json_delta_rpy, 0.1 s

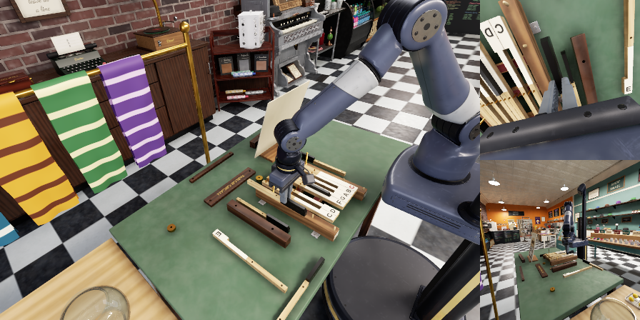R 375 383 130, 0 1 -100, 2 100 1, 10. Base. Camera 85 858 712, 56 -56 -61, -74 -67 -6

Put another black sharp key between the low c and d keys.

{"arm": {"position": {"x": -0.9, "y": -22.3, "z": 4.3}, "rotation": {"roll": 0.0, "pitch": 0.2, "yaw": 0.2}, "grip": 0.00}}
